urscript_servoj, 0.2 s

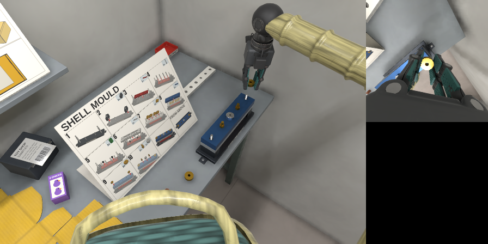R joints 121 30 70 86 -63 -88 -137, 804 -98 157, 0 0 -100, 15 -99 0, 25. Torso joints 406. Camera 83 -3 778, 62 13 -78, 20 -98 0
servoj([2.1133, 0.5233, 1.2179, 1.5065, -1.1042, -1.5431, -2.3957])
rq_move(199)
set_torso([0.406])

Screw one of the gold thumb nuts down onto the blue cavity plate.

servoj([2.1217, 0.5468, 1.2181, 1.5695, -1.0995, -1.5365, -2.3842])
rq_move(216)
set_torso([0.405])
